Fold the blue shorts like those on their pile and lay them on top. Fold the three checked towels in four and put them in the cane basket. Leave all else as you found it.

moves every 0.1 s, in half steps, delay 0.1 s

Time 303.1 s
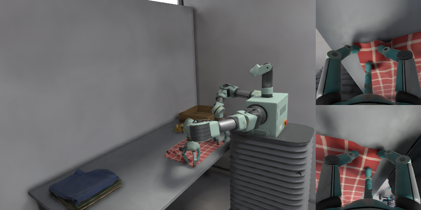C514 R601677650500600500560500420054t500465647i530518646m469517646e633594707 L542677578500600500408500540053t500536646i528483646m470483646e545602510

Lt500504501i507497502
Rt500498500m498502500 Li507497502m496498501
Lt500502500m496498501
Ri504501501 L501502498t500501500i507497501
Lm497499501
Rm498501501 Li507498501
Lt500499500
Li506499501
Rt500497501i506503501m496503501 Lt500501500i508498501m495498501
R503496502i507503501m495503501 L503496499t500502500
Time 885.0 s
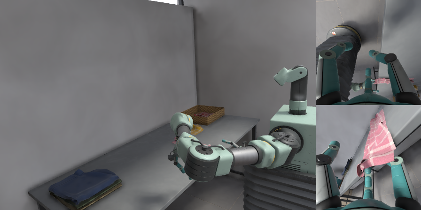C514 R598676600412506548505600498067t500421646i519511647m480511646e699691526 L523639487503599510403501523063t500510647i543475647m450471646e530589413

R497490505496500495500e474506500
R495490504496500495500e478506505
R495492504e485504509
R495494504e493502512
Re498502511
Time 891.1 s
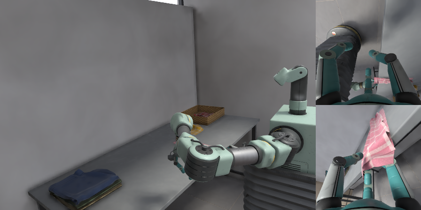C514 R597677600412504548504600498003t500482647i506501642m494500642e699691524 L523639487503599510403501523063t500510647i543475647m450471647e530589413

Rt500520493
hold
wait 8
Rt500500499i504502503m494503503
Ri502500504
Rt500501500
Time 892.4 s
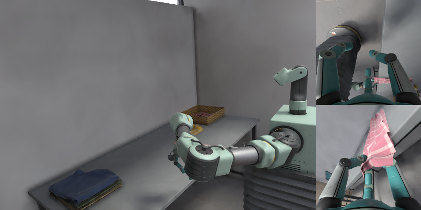C514 R598677600412504548504600498004t500489647i507505645m492505645e699691524 L523639487503599510403501523063t500510647i543475647m450471646e530589413

Rt500500501i498498501
Ri495497500
hold
Rt500500499i495497499
Rt500506497i494496496m503498498
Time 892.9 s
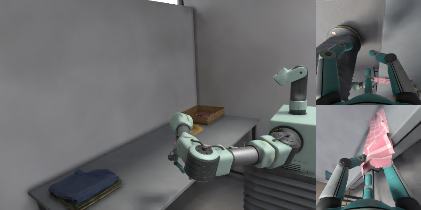C514 R598677600412504548504600498005t500487648i505503648m489507646e699691524 L523639487503599510403501523063t500510647i543475647m450471647e530589413

Rt500519489i479487483m519488487
Rt500530480i467480467m531481473
Rt500534475i464477458m533481467
Ri464477459m532481468
Rt500532476
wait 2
R499496506
R494492510500498500500
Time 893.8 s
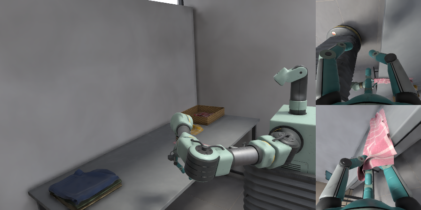C514 R597677600412504548504600498000t500491646i503505646m494505643e699691524 L523639487503599510403501523063t500510647i543475647m450471646e530589413

R489488517
R487484520500496500500
R483482523500496500500
R480478528500494500500
R475474532500494500500
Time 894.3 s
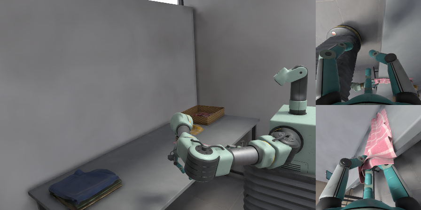C514 R595675603411504546504600498000t500491646i503505646m494505643e695692530 L523639487503599510403501523063t500510647i543475647m450471647e530589413

R473470535500492500500
R471464539500492500500
R469460542499492497500
R466454547498492496500
R464450550497492493500
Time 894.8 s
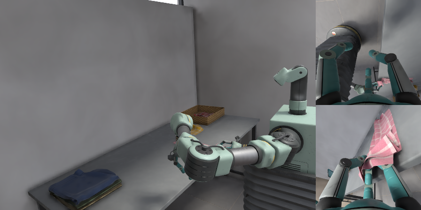C514 R588669610409505541504600498000t500491646i503505646m494505643e688693543 L523639487503599510403501523063t500510647i543475647m450471647e530589413

R463446555496492491500
R463442555496492491500
R464438553496492491500
R465436552496492491500
R469434549497492489500
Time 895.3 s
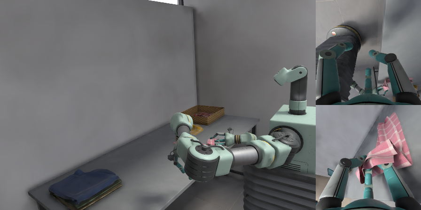C514 R580658621407511536510599496000t500491646i503505646m494505643e678690563 L523639487503599510403501523063t500510647i543475647m450471647e530589412

R471430546496492488500
R475428541494494487500
R476424539494498487500
R478422536493500484500e483424626
R478418536494502482500e508398646
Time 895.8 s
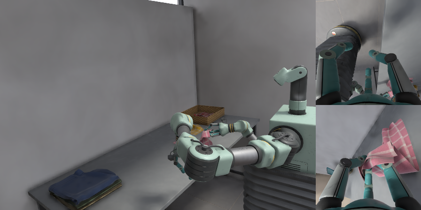C514 R574645630407520531519598494000t500491646i503505646m493505643e670680585 L523638487503599510403501523063t500510647i543475647m450471647e530589412

R482416533494502482500e517380650
R484414533494504482500e502380629
R487414528494504482500e481388602
R489412521493504481500e467392583
R493410515493504481500m532481469e469390575
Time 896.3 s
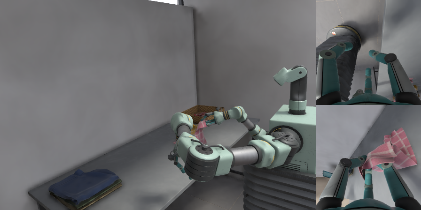C514 R570629636411533532531594489000t500491646i503505646m493505643e670658610 L523638487503599510403501523063t500510647i543475647m450471647e530589412

R495410508492504483500e479380572
R501410503493504484500e490370569
R501410498493506484500e494362562
R504410498492508483500e493360552
R503410495492510483500e492358542
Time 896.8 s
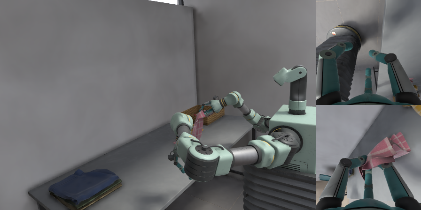C514 R569612638417545533542589483000t500491646i503505646m493505643e668632624 L523639487503599510403501523063t500510647i543475647m450471647e530589412

R506410494492510483500e490360531
R505410492492510483500e489362521
R505408492492510483500e487364513
R505406492492510483500e483366504 Le498500503
R505408492493510484500e479380496
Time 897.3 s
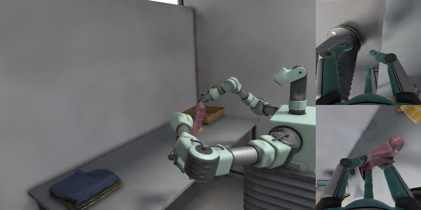C514 R569595636425556536550583475000t500491646i503505646m493505643e666604628 L523638487503599510403501523063t500510647i543475647m450471647e530589412

R505408492493508484500e470388488
R504408490493508484500e471390482
R504408490491510485500e474392477
R506408490491510485500e470396472
R506408490491512487500e466402467
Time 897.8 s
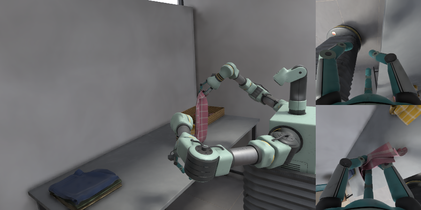C514 R570577635435566537557575467000t500491646i503505646m493505643e661581625 L523638487503599510403501523063t500510647i543475647m450471646e530589412

R505410489491510487500
R503414488491510487500
R503418488493510489500e473406453
R505422489493510489500
R505428492495510490500
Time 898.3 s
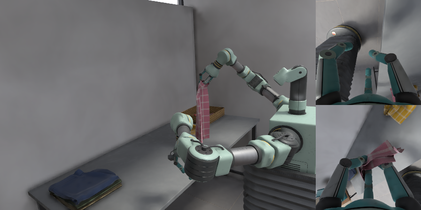C514 R571561633444574537561567459000t500491646i503505646m493505643e656562617 L523639487503599510403501523063t500510647i543475647m450471647e530590412

R507434493494508491500
R505442492495508492500
R505448492495508492500
R504456493
R506460494496506495500
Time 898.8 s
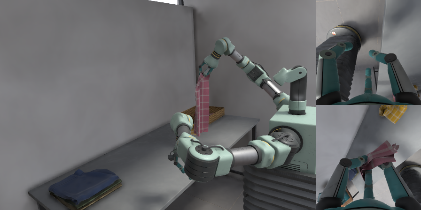C514 R571549632451579537563562452000t500491646i503505647m493505643e651550608 L523638487503599510403501523063t500510647i543475647m450471647e530590412

R505468496498504496500
R505472496
R504484498499502497500
hold
hold
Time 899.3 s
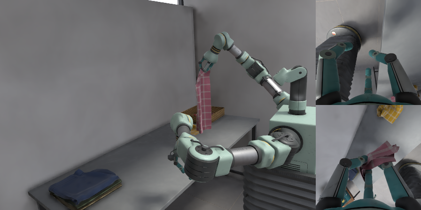C514 R572544631454581537563559450000t500491646i503505647m493505643e649545603 L523638487503599510403501523063t500510647i543475647m450471647e530590412

R504498500
hold
hold
hold
hold
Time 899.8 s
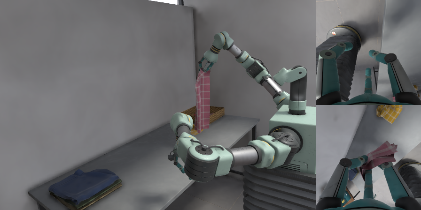C514 R572543631454581537563559450000t500491646i503505647m493505643e649545603 L523638487503599510403501523063t500510647i543475647m450471647e530590412

hold
hold
hold
hold
hold
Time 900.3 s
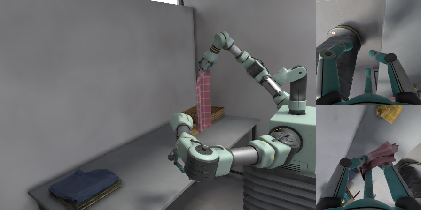C514 R572543631454581537563559450000t500491646i503505647m493505643e649545603 L523638487503599510403501523063t500510647i543475647m450471647e530590412

hold
hold
hold
hold
hold
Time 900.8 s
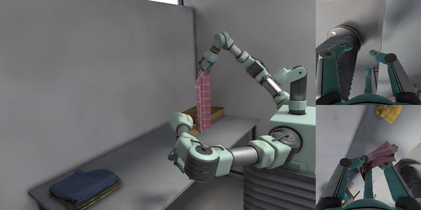C514 R572543631454581537563559450000t500491646i503505647m493505643e649545603 L523638487503599510403501523063t500510647i543475647m450471647e530590412

hold
hold
hold
hold
hold
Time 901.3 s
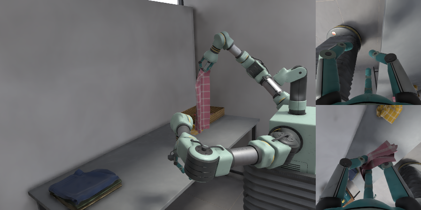C514 R572543631454581537563559450000t500491646i503505647m493505643e649545603 L523638487503599510403501523063t500510647i543475647m450471646e530590412

hold
hold
hold
hold
hold
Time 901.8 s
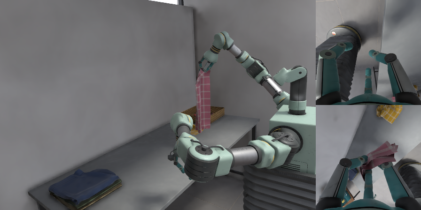C514 R572543631454581537563559450000t500491646i503505647m493505643e649545603 L523638487503599510403501523063t500510647i543475647m450471647e530590412

hold
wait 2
B500499500
B502496500
B505489500
B509481500
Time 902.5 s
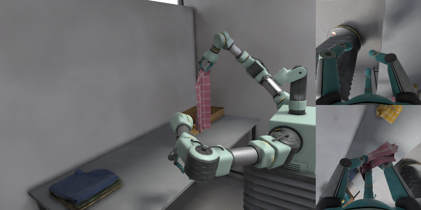C514 R572543631454581537563559450000t500491646i503505647m493505643e649545604 L523639488503599510403501523063t500510647i543475647m450471647e530590414

B512473500
B516466499
B519459499
B521453499
B524448500
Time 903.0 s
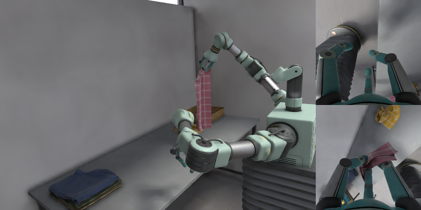C514 R576544649454581537563559450000t500491646i503505647m493505643e654545623 L527638505503599510403501523063t500510647i543475647m450471647e534589433

B526443499
B528439499
B530435499
B532432499
B532430499
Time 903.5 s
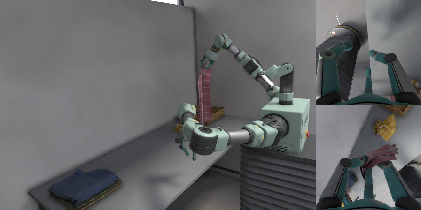C514 R584543680454581537563559450000t500491646i503505647m493505643e662545656 L535638537503599510403501523063t500510647i543475647m450471647e542589466

B532429499
B533428499
B533428499
B532430499
B531432499
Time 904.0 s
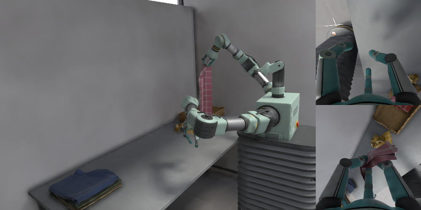C514 R594543719454581537563559449000t500491646i503505647m493505643e672545694 L544638576503599510403501524063t500510647i543475647m450471647e551590504

B530435499
B528439499
B526443499
B524448499
B521454500
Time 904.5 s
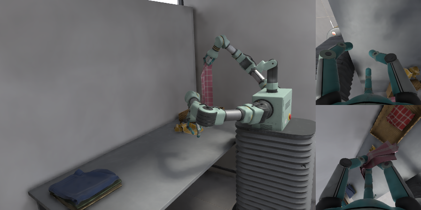C514 R603544752454581537563559449000t500491646i503505647m493505643e680545726 L553638609503599510403501524063t500510647i543475647m450471647e559590536

B518461500
B515467500
B512474499
B509481500
B505489500
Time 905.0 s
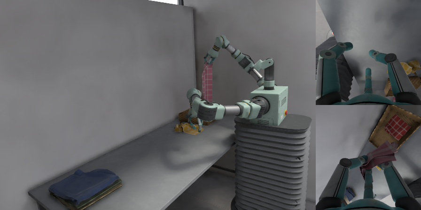C514 R608544771454581537563559449000t500491646i503505647m493505643e685545742 L557638628503599509403501524063t500510647i543475647m450471647e563590553

hold
hold
hold
hold
hold
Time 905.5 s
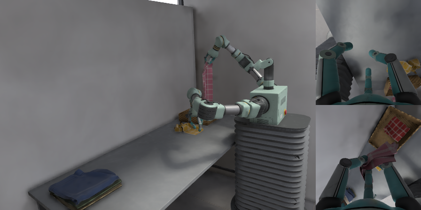C514 R608543772454581538563559449000t500491646i503505647m493505643e685545743 L558638629503599510403501524063t500510647i543475647m450471647e563590554

hold
hold
hold
hold
hold
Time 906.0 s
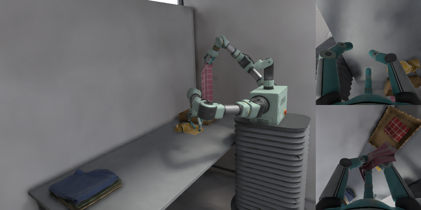C514 R608544772455581538563559449000t500491646i503505647m493505643e685545743 L558639629504599510403501524063t500510647i543475647m450471647e563590554

hold
hold
hold
hold
hold
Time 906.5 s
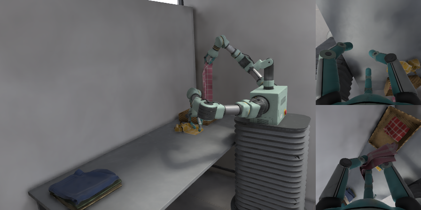C514 R608543772455581538563559449000t500491646i503505647m493505643e685545743 L558638629504599510403501524063t500510647i543475647m450471647e563590554

hold
hold
hold
hold
hold
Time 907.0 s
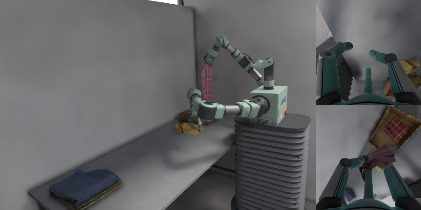C514 R608543772455581538563559449000t500491646i503505647m493505643e685545743 L558638629504599510403501524063t500510647i543475647m450471647e563590554

hold
hold
hold
hold
hold
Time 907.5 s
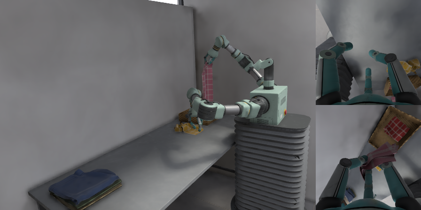C514 R608543772455581538563559449000t500491646i503505647m493505643e685545743 L558638629504599510403501524063t500510647i543475647m450471647e563590554

hold
hold
hold
hold
hold
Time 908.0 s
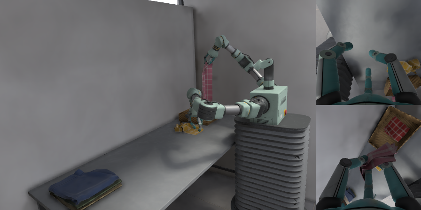C514 R608543772455581538563559449000t500491646i503505647m493505643e685545743 L558638629504599510403501524063t500510647i543475647m450471647e563590554

hold
hold
hold
hold
hold
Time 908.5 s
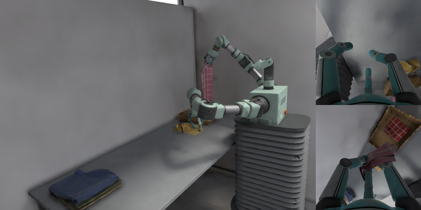C514 R608543772455581538563559449000t500491646i503505647m493505643e685545743 L558638629504599510403501524063t500510647i543475647m450471647e563590554

hold
hold
hold
R503500499
R503504499
R502508501
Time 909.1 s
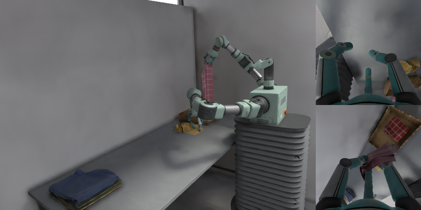C514 R607544772455581538563559449000t500491646i503505647m493505643e685545743 L558638629504599510403501524063t500510647i543475647m450471647e563590554

R502516501
R502524501
R500532500498498499500
R500538500
R500540500
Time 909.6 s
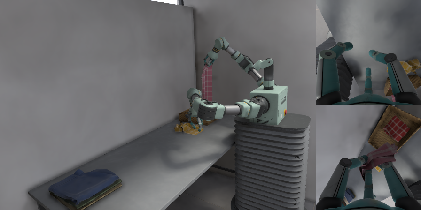C514 R607549772455581537563559449000t500491646i503505647m493505643e686549747 L558638629504599510403501524063t500510647i543475647m450471646e563590554

R501540498
R501540498498498499500
R504540498
R507540497497500498500
R508540495
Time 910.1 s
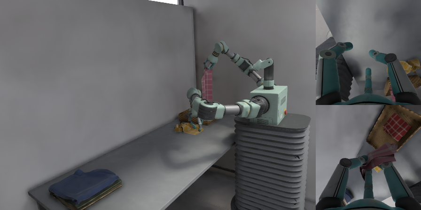C514 R607558772455582536564558449000t500491646i503505647m493505643e688554751 L558638629504599510403501524063t500510647i543475647m450471646e563590554

R514538492497500498500
R516538489
R520536487
R521536485498500499500
R522536483497500498500
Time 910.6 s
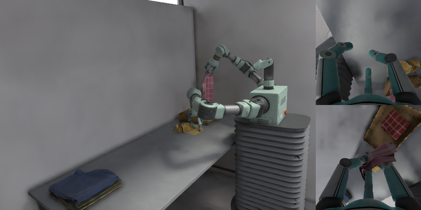C514 R609566770456583535565557449000t500491646i503505647m493505643e691560756 L558638629504599510403501524063t500510647i543475647m450471646e563590554

R522534483
R521532485498500496500
R519528488
R515520491
R513514491
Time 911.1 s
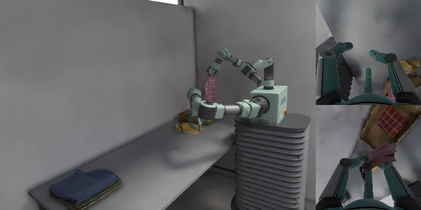C514 R613572767457584534566555448000t500491646i503505647m493505643e695563759 L558638629504599510403501524063t500510647i543475647m450471647e563590554

hold
hold
hold
hold
hold
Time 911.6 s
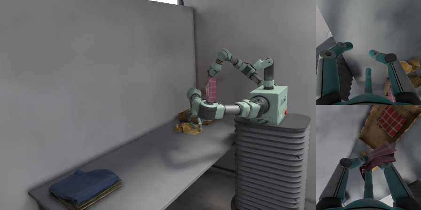C514 R613574767457584534566555448000t500491646i503505647m493505643e695564759 L558638629504599510403501524063t500510647i543475647m450471647e563590554

R499500502
R496502507
R488506511
R483510515501500503500
R478514519
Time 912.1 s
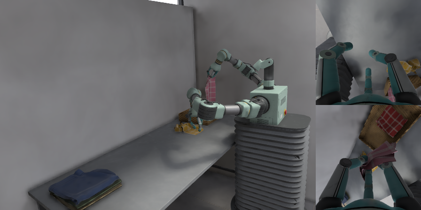C514 R612575768457584534566555448000t500491646i503505647m493505643e694565759 L558638629504599510403501524063t500510647i543475647m450471647e563590554

R476516523502500504500
R471520527502500504500
R468524529504500505500e471532505
R465528530504500505500
R462530531504500505500
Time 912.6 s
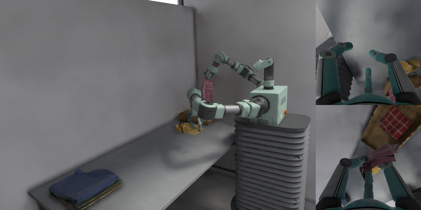C514 R605579774455582535564557449000t500491646i503505647m493505643e690570760 L558639629504599510403501524063t500510647i543475647m450471647e563590554

R463532529504500505500
R465534530504500505500
R468536529504500505500
R469536528504500505500
R467538526504500505500
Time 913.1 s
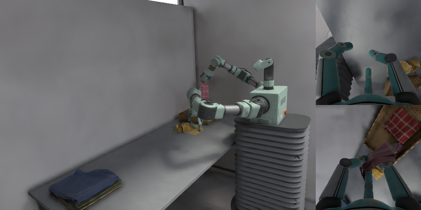C514 R597586780453580537563560450000t500491646i503505647m493505643e686576761 L558638629504599510403501524063t500510647i543475647m450471646e563590554

R467538526504500505500e480526502
R468540525504500505500e485526502
R470540526504500505500
R472540525503500507500
R471542527
